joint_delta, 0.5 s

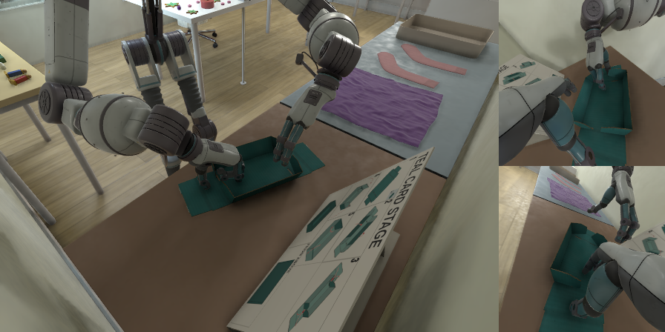R joints 45 26 -23 95 63 -82 -45, 675 -137 22, -4 2 -100, 32 95 1, 46, tips 21 13 153, 22 104 155, 8 54 91. L joints 67 37 -53 93 78 -61 -25, 722 68 93, -4 -11 -99, -43 90 -8, 119, tips 21 36 137, 29 -151 138, 5 -152 139. Torso joints 496. Base. Camera 1136 -378 596, -57 41 -71, 57 82 2

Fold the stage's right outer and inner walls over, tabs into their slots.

R498500500496500503495501t500499500i500501500m500500500 L435514525597303569796500t500500501i501499500m500500500 B500500500
